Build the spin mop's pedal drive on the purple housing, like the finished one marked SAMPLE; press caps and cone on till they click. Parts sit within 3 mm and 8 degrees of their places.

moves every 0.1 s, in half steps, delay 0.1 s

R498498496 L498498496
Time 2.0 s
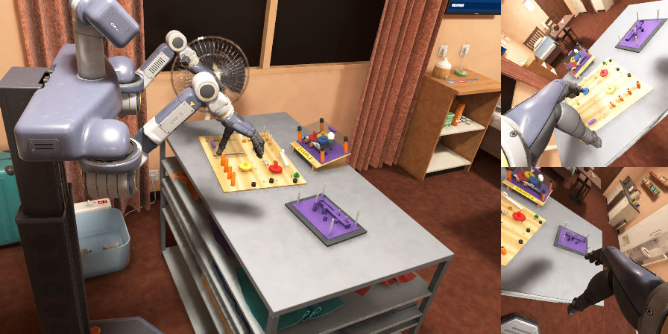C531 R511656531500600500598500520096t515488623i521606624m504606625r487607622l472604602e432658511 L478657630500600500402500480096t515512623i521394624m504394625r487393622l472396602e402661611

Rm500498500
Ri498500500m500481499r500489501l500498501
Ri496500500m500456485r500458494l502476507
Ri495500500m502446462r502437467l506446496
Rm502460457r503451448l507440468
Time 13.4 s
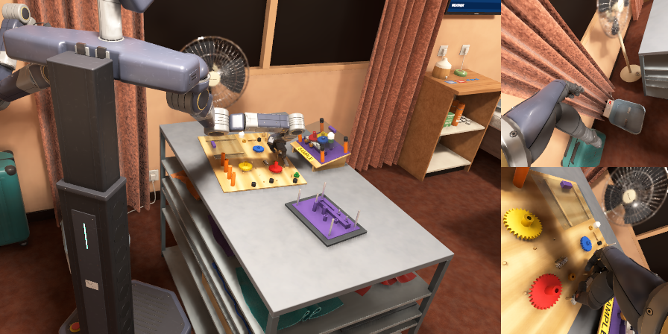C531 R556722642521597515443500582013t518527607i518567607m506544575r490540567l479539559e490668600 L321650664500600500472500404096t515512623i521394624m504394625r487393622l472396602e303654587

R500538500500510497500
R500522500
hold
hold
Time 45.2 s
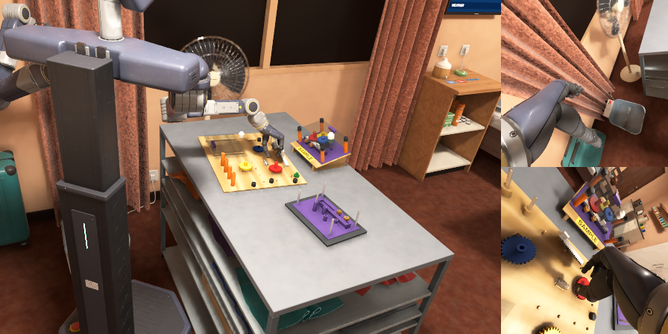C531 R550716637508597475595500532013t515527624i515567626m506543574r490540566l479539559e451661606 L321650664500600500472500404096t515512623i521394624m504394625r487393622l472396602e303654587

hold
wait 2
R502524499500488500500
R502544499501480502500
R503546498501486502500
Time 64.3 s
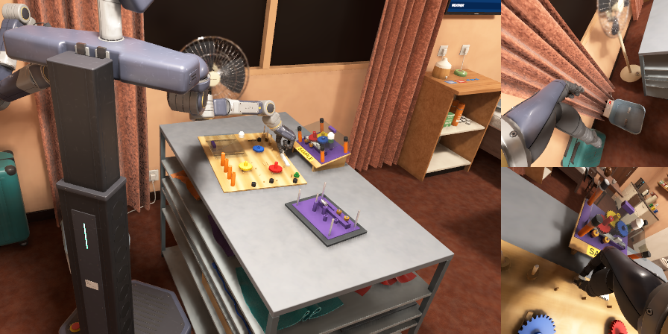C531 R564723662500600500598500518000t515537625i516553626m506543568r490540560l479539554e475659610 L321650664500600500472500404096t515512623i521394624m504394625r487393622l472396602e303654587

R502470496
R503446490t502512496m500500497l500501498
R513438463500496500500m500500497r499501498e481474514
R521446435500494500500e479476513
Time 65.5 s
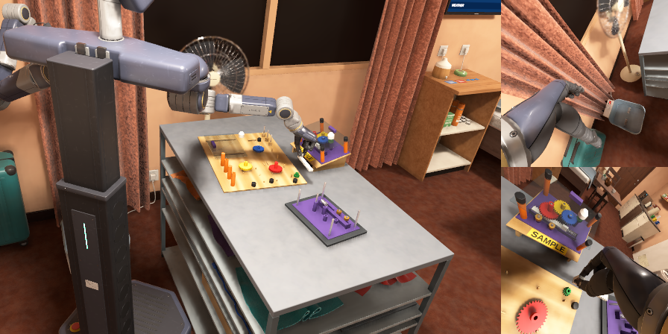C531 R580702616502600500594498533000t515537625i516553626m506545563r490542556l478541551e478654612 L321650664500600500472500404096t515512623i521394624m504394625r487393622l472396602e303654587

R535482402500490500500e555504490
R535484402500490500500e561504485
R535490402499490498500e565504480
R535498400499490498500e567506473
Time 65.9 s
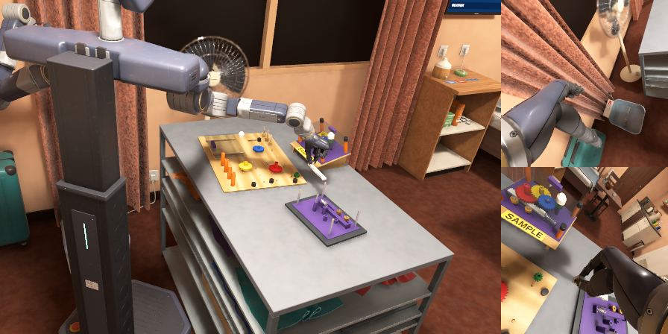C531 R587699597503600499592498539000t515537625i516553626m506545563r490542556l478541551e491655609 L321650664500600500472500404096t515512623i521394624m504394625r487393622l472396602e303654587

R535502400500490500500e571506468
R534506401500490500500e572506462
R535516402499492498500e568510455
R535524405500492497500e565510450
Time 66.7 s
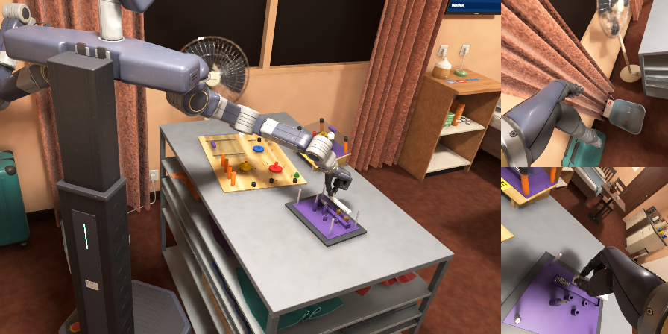C531 R600710561504600499587497550000t515537625i516553626m506545563r490542556l478541551e516659591 L321650663500600500472500404096t515512623i521394624m504394625r487393622l472396602e303654587

R501524494
hold
hold
hold
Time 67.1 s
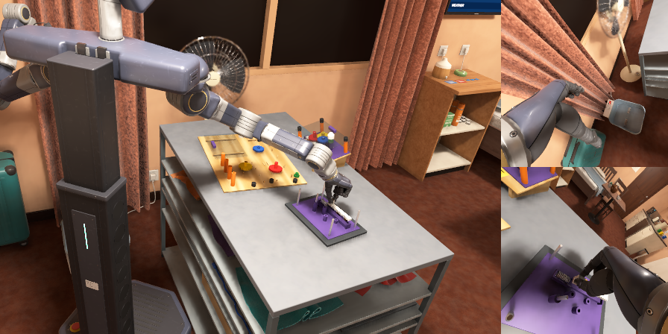C531 R600713561505600499587496550000t515537625i516553626m506545563r490542556l478541551e516661590 L321650664500600500472500404096t515512623i521394624m504394625r487393622l472396602e303654587

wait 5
R499500498
hold
R497500500
hold
hold
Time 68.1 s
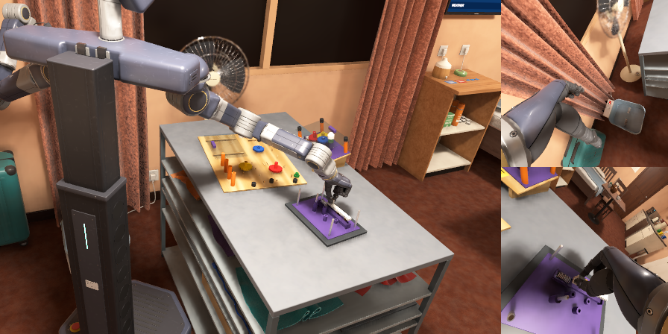C531 R600713561505600499587496550000t515537625i516553626m506545563r490542556l478541551e515661590 L321650664500600500472500404096t515512623i521394624m504394625r487393622l472396602e303654587

hold
R499508498500504497500
R496514498500508497500
R496512498500506497500
R499510498
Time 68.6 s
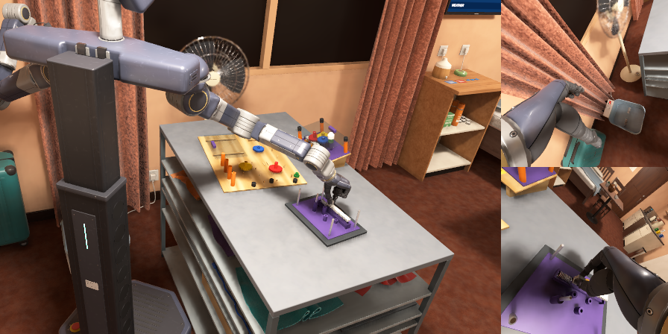C531 R599715561506600499588495547000t515537625i516553626m506545563r490542556l478541551e513662591 L321650664500600500472500404096t515512623i521394624m504394625r487393622l472396602e303654587

R499508498
R500508497
R500508497
R499508498
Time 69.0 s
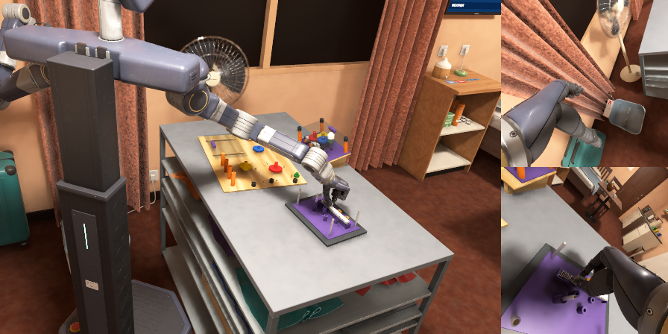C531 R599717561507600499588495547000t515537625i516553626m506545563r490542556l478541551e513663590 L321650664500600500472500404096t515512623i521394624m504394625r487393622l472396602e303654587

R499506498
hold
Rt503512496r499501499
hold
hold
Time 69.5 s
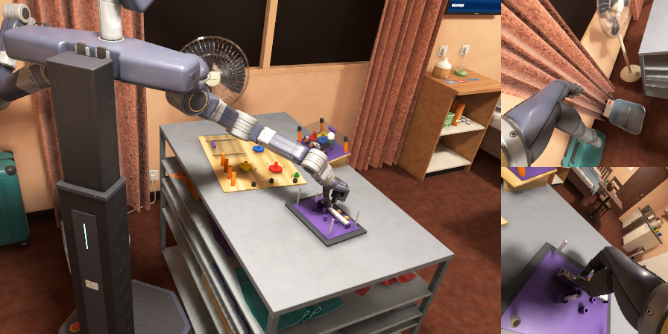C531 R599718561507600499588495547000t516537625i516554626m506545563r490543556l478541551e513663590 L321650664500600500472500404096t515512623i521394624m504394625r487393622l472396602e303654587

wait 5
R502500499500498500500
R502500499500496500500
hold
hold
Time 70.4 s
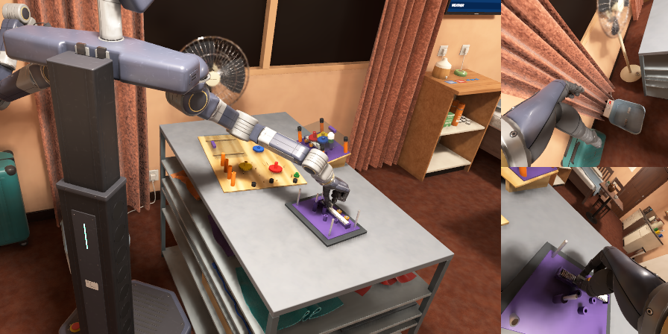C531 R600718561507600499588495548000t516536625i517554626m506545563r490543556l478541551e513663589 L321650664500600500472500404096t515512623i521394624m504394625r487393622l472396602e303654587

Rt502509497i502491497
Rt500503499i500497499
Rt500499500i500501500
Rt500498500i499502500
Rt500497500i499503500
Rt500496500i499504500
hold
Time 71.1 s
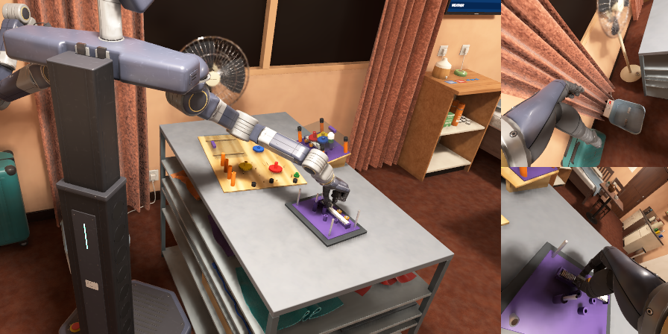C531 R600718561507600499588495548003t516533625i516557626m506545563r490543556l478541551e513663589 L321650664500600500472500404096t515512623i521394624m504394625r487393622l472396602e303654587

Rt500500499i500504500m500499505r500498504l500499502
Rt500502500m500499504r500499504l501498505
Rm500499508r500498507l500499504
hold
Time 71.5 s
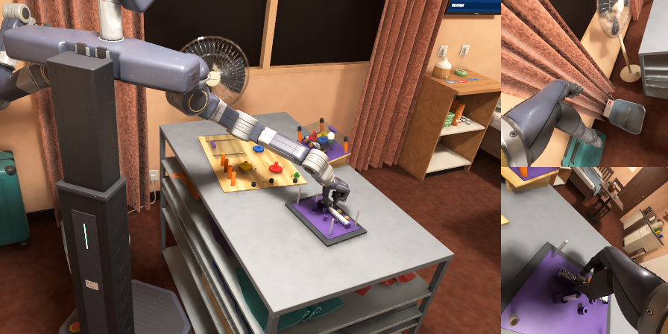C531 R600718561507600499588495548004t516533625i516561626m506543568r490541561l478540555e513663589 L321650664500600500472500404096t515512623i521394624m504394625r487393622l472396602e303654587

Rm500501504r500500503l500500502
Rm500500502r500500502
Rm500500502r500500502l501500502
Rm500500502r500500502
R500494500t499497500i499502500l501500502
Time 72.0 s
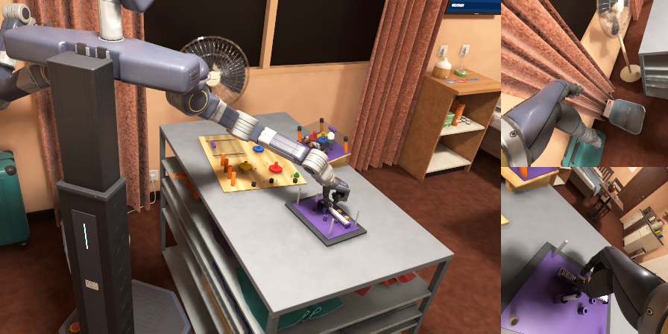C531 R600718561507600499588495548004t516533625i516561626m506543573r490540565l478540558e513663589 L321650664500600500472500404096t515512623i521394624m504394625r487393622l472396602e303654587

R498466504
R492440513e498476524
R481438541501500502500e480474540
R469450572500502503500e458480551
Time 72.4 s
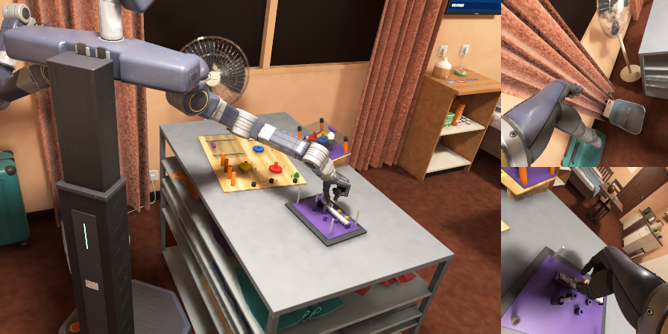C531 R599710563507600499588494548007t515531625i515562626m506544574r490541566l479540559e512660594 L321650663500600500472500404096t515512623i521394624m504394625r487393622l472396602e303654587

R462464590500502503500e440486554
R461476596e434490549
R461488596501502504500e432492540
R459496597e432492535
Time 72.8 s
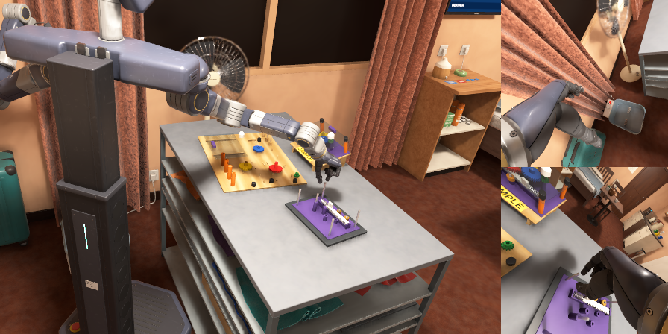C531 R591703584505600499588496547008t515530625i515562626m506544574r490541566l479540559e498657605 L321650664500600500472500404096t515512623i521394624m504394625r487393622l472396602e303654587

R459498597
R459498597501500502500
R461498596501502502500
R461498598501502502500e443484520
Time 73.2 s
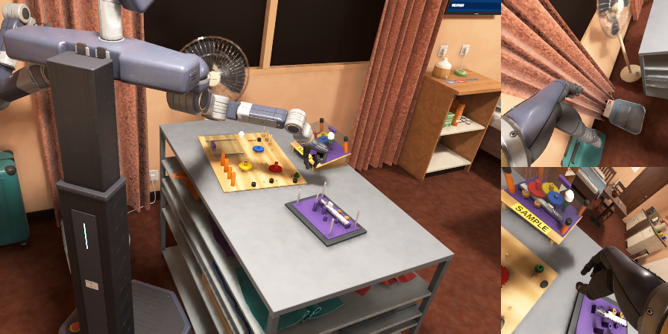C531 R581702605503600500589497546008t515530625i515562626m506544574r490541566l479540559e483656610 L321650664500600500472500404096t515512623i521394624m504394625r487393622l472396602e303654587

R461498598500500503500e449480518
R459498597500500503500e452482513
R459498597e457486509
R461498596501500502500e463486507
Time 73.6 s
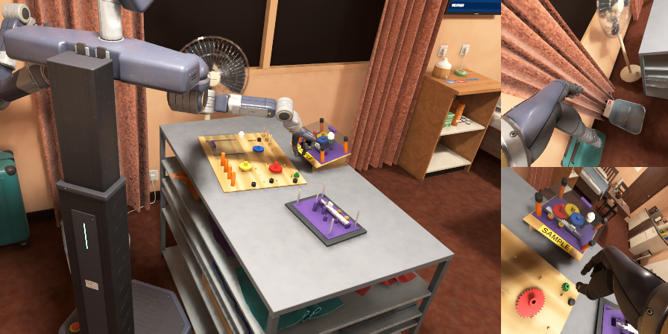C531 R573702627502600499589499545008t515530625i515562626m506544574r490541566l479540559e472652613 L321650664500600500472500404096t515512623i521394624m504394625r487393622l472396602e303654587

R461498596501502502500e470486507
R462498597e476486505
R461498598
R461498598501500502500
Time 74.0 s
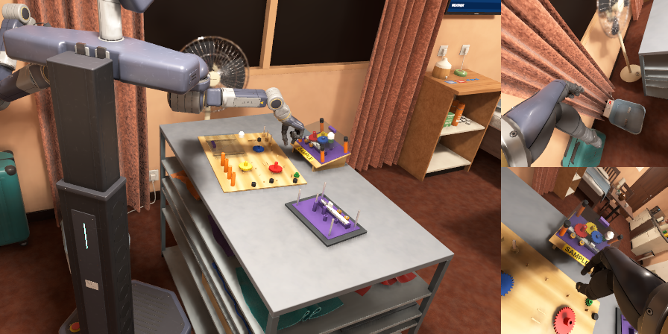C531 R564702648501600500589499545008t515530625i515562626m506544574r490541566l479540559e466650614 L321650664500600500472500404096t515512623i521394624m504394625r487393622l472396602e303654587

R461498596
R463498594
R463502592
R464508583
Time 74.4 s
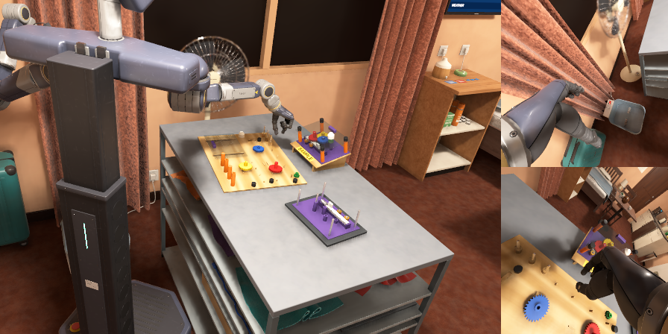C531 R555702670500600499589500545008t515530625i515562626m506544574r490541566l479540559e467648615 L321650664500600500472500404096t515512623i521394624m504394625r487393622l472396602e303654587

R475520558
R489530528e517504500
R498524507
hold
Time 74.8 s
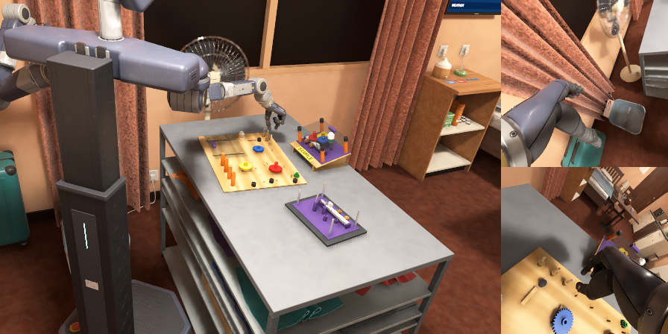C531 R550707681500600499590500545008t515530625i515562626m506544574r490541566l479540559e470649615 L321650664500600500472500404096t515512623i521394624m504394625r487393622l472396602e303654587

hold
hold
hold
hold
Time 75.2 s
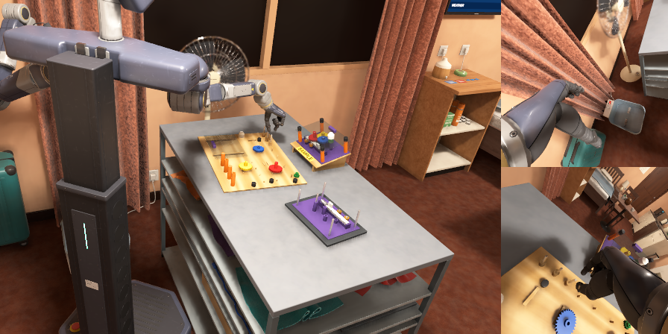C531 R550707681500600500589500545008t515530625i515562626m506544574r490541566l479540559e470649615 L321650664500600500472500404096t515512623i521394624m504394625r487393622l472396602e303654587

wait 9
R503498498
hold
hold
R502498496
hold
hold
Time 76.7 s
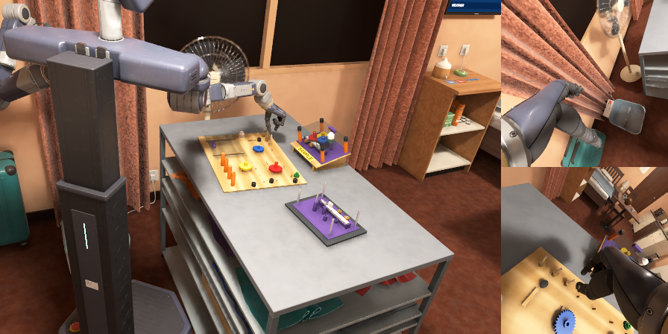C531 R551707681500600500589500545008t515530625i515562626m506544574r490541566l479540559e471649615 L321650664500600500472500404096t515512623i521394624m504394625r487393622l472396602e303654587

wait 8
R500522497
R500544497
R500546497
R500534497
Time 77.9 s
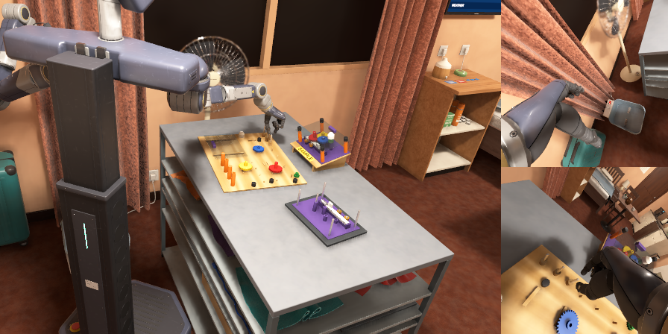C531 R551714681500600500590500545008t515530625i515562626m506544574r490541566l479540559e473652614 L321650664500600500472500404096t515512623i521394624m504394625r487393622l472396602e303654587

R500518497
hold
hold
Rt500506500i501494500
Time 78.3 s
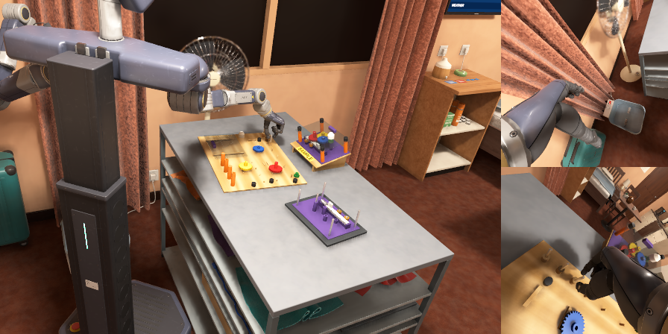C531 R550716681500600500590500545008t515530625i515562626m506544574r490541566l479540559e473653613 L321650664500600500472500404096t515512623i521394624m504394625r487393622l472396602e303654587

Rt500507500
Rt500506500i501493500
Rt500506500i501493500
Rt500506499i500494499
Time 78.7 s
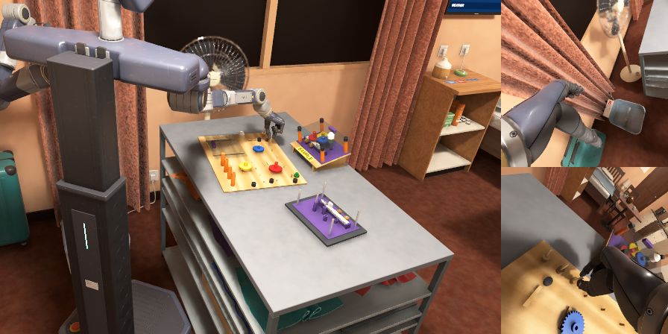C531 R550716681500600500590500545000t515537625i516556626m506544574r490541566l479540559e473653613 L321650664500600500472500404096t515512623i521394624m504394625r487393622l472396602e303654587

Rt500504499
Rt501507497i501493497m500500498r500500498l500500498
Rm500500497r500500497
Rm500500497l500500497
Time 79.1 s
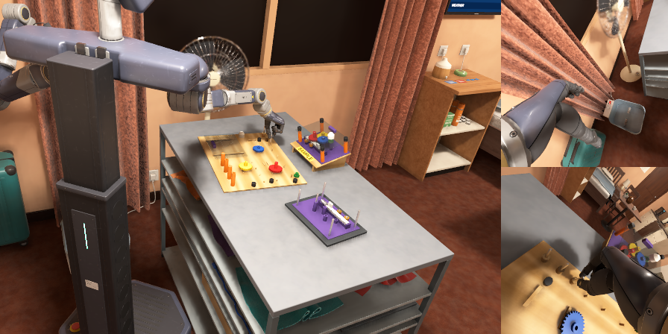C531 R550716681500600500590500545000t515538624i516555626m506544572r490541564l479540558e473653613 L321650664500600500472500404096t515512623i521394624m504394625r487393622l472396602e303654587

R500496497t501506498m500500497r500500497
R502472496m500500497r500500497l501501498
R503446490
R511440465501502502500m500500497r500501498l500501498e473474510
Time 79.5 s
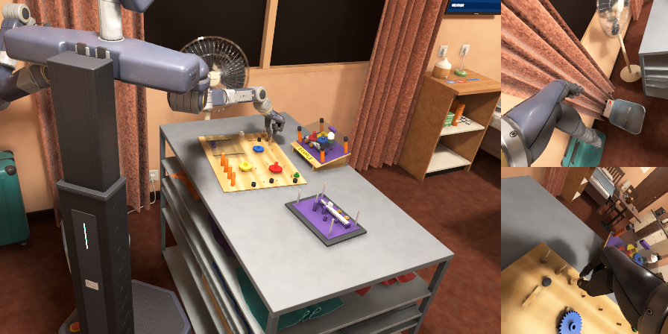C531 R551709680500600500589500545000t515538624i516554626m506544568r490541561l479540555e471651614 L321650664500600500472500404096t515512623i521394624m504394625r487393622l472396602e303654587

R521450435
R530468413500504500500
R535486402
R535496400498504501500e490504497
